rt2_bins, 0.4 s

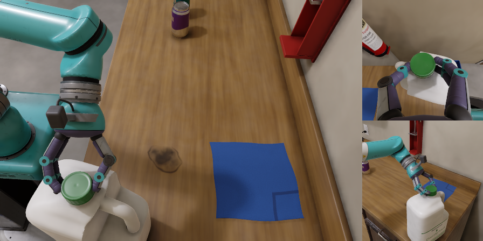R 421 -254 1190, 3 -82 -58, -100 -4 0, 39, tips 0 -27 121, 10 27 123, -10 27 123. Camera 568 -409 1596, 1 58 -82, 100 5 4

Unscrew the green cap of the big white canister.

0 131 125 118 127 128 130 197 128 128 128 128 128 128 128 128 128
